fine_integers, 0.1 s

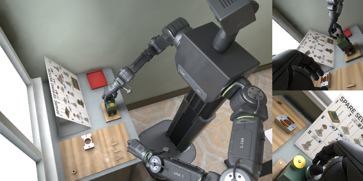R 390 -278 161, 2 0 -100, 98 -19 2, 30, tips 12 18 104, 20 61 105, 5 61 105, -8 35 55, -18 33 48. L 441 65 256, 7 -29 -96, -24 92 -29, 19, tips 12 -24 104, 20 -55 105, 5 -55 105, -8 -34 56, -18 -33 50. Base. Camera 661 303 1220, -34 -44 -83, -85 52 8
39002,-27817,16091,24100,19974,200,3007,1229,1816,10391,2006,6084,10504,489,6082,10521,-839,3457,5465,-1829,3295,4817,44137,6514,25556,-3952,30479,-4596,1899,1226,-2364,10422,1979,-5534,10525,543,-5512,10526,-824,-3381,5553,-1789,-3286,5047,0,0,0

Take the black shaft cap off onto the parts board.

39009,-27956,17231,24167,20031,-55,2480,1229,2216,10391,2006,5584,10504,489,5582,10521,-843,3427,5489,-1729,3295,5017,44148,6509,25550,-3952,30479,-4592,1925,1228,-2342,10425,2023,-5544,10493,541,-5533,10500,-827,-3380,5557,-1768,-3290,5059,2,1,-1
